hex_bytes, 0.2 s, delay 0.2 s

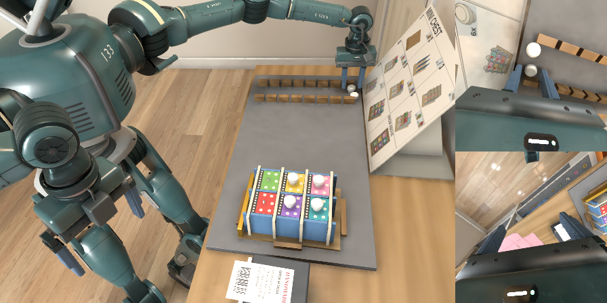R -236 449 312, 0 100 0, 60 0 80, 110. L 321 663 980, 1 100 -1, -99 1 15, 37. Base. Camera 706, -8 68 73, 99 11 0

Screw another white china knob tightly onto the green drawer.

8008008008008008000007FF7FF812800800800A91800800800
